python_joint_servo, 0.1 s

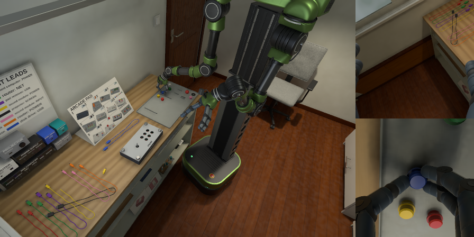R joints 75 -9 78 24 -34 144, 194 -557 30, 0 1 -100, -57 82 1, 14, tips 0 -14 145, 12 16 147, -12 17 147. L joints 0 8 133 34 -98 69, 597 165 522, 85 5 -53, -16 -93 -34, 126, tips 0 75 145, 12 -75 147, -12 -74 146. Torso joints 825. Base. Camera 1092 574 1184, -49 -50 -72, -76 65 7
right.servo_j([1.317, -0.149, 1.358, 0.413, -0.589, 2.517])
right.gripper.move(0.014)
right.move_thumb(0.000, -0.014, 0.145)
right.move_index(0.012, 0.016, 0.147)
right.move_middle(-0.012, 0.017, 0.147)
left.servo_j([-0.002, 0.145, 2.317, 0.598, -1.707, 1.201])
left.gripper.move(0.126)
left.move_thumb(0.000, 0.075, 0.145)
left.move_index(0.012, -0.075, 0.147)
left.move_middle(-0.012, -0.074, 0.146)
torso.move(0.825)
base.move(0.000, 0.000, 0.000)

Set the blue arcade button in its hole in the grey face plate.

right.servo_j([1.304, -0.172, 1.429, 0.377, -0.626, 2.561])
right.gripper.move(0.000)
right.move_thumb(0.000, -0.005, 0.141)
right.move_index(0.012, 0.007, 0.144)
right.move_middle(-0.012, 0.009, 0.144)
left.move_index(0.012, -0.074, 0.147)
